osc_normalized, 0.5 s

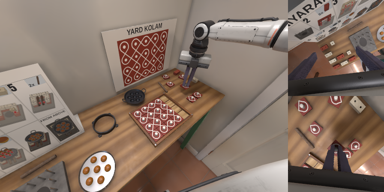R 541 -376 72, 0 -1 -100, -60 -80 0, 10. L 276 430 238, 0 0 -100, 0 -100 0, 128. Base. Head -16 45. Camera 148 -22 450, 68 -19 -71, -27 -96 0

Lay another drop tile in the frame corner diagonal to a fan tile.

[-0.109, 0.670, -0.055, -0.007, 0.002, 0.037, 0.99, 0.000, 0.000, 0.000, 0.000, 0.000, 0.000, -1.00, 0.000, 0.000, 0.000, 0.000, 0.000]
